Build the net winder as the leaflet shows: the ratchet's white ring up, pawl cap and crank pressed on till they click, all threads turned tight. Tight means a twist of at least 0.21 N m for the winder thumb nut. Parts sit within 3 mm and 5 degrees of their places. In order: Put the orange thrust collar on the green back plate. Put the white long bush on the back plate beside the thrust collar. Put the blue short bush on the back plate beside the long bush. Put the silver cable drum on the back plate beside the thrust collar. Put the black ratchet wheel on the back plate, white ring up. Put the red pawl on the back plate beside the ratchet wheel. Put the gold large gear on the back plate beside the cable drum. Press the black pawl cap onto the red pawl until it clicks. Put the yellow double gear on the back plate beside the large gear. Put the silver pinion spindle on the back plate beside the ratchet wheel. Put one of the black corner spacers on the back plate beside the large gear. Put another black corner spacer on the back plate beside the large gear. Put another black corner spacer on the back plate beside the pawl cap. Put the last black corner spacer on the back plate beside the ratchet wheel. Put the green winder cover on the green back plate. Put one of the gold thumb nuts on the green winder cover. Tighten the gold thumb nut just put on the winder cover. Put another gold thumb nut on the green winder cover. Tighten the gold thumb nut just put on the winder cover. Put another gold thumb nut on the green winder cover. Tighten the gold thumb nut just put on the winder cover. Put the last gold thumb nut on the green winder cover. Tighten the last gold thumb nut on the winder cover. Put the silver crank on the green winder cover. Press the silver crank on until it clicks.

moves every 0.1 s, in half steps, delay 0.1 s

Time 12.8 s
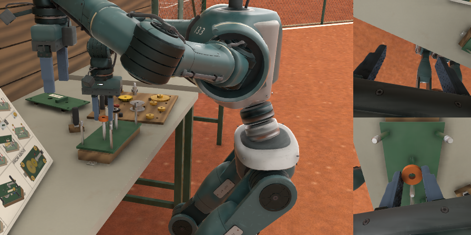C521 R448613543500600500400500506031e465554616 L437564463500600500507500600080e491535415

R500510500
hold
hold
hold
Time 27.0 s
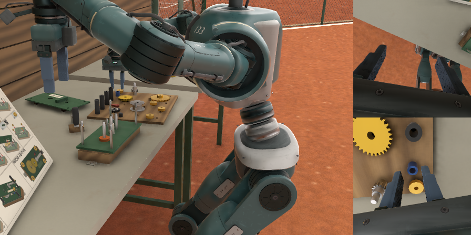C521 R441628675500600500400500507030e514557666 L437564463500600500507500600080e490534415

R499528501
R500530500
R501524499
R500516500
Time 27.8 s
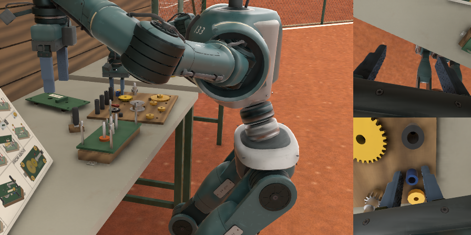C521 R441636675500600500400500507030e512560666 L437564463500600500507500600080e490534415

hold
hold
hold
hold
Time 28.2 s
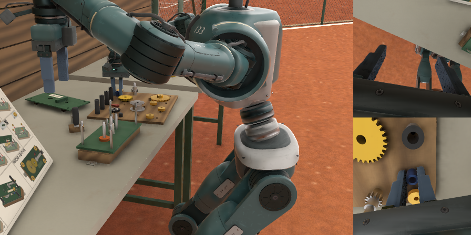C521 R441635675500600500400500507017e512560666 L437564463500600500507500600080e490534415

hold
hold
hold
R501500501
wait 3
R500484500
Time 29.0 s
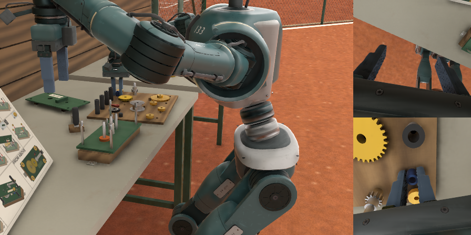C521 R441635675500600500400500507017e513560666 L437564463500600500507500600080e490534415

R500462500
R501434496
R502416489
R502406474
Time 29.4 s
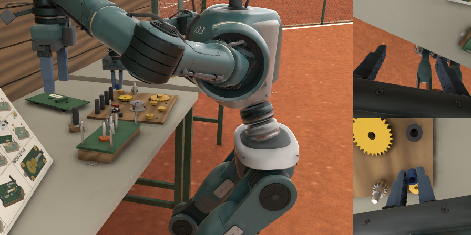C521 R441625675500600500400500507017e514557667 L437564463500600500507500600080e490534415

R505408456
R509426432
R512448413
R514474399e501490499
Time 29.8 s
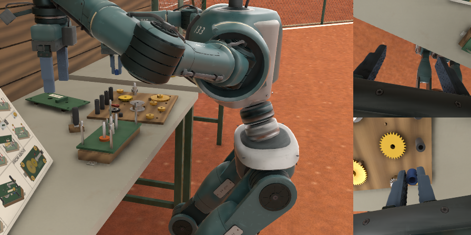C521 R442608664500600500400500507017e517553668 L437564463500600500507500600080e490534415

R515490392e494492497
R517500390e486494495
R515502392500500500500
R514500390
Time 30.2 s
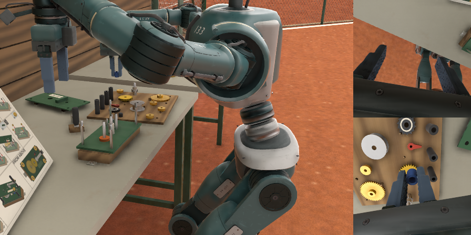C521 R445606641500600500400500507017e516552667 L437564463500600500507500600080e490535415

R514500393
R514500393
R515500392
R514500390e445490471
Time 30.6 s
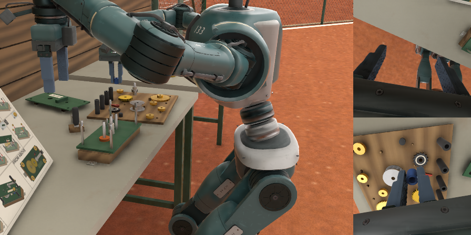C521 R448606618500600501400500507017e509552664 L437564463500600500507500600080e490534415

R514500390
R514500393499500501500
R514500393
R515500392
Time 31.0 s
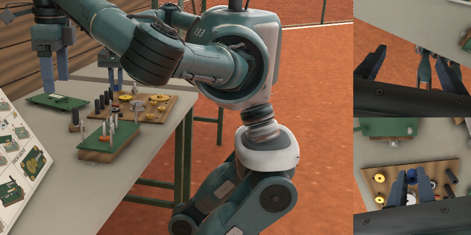C521 R451606595500600500400500507017e496550657 L437564463500600500507500600080e490535416

R515502392
R514506399
R512510410
R507516436
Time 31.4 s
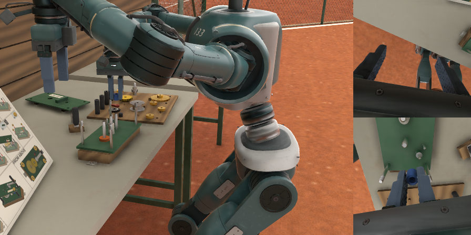C521 R454607572500600500400500507017e481550644 L437564463500600500507500600080e490535416

R506518462
R502512483
hold
hold
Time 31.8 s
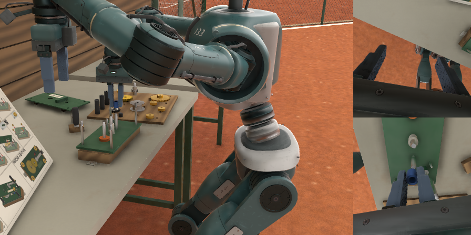C521 R455610565500600500400500507017e475551637 L437564463500600500507500600080e490535416

hold
R499514501
R496526502500498500500
R497526500
R499520499
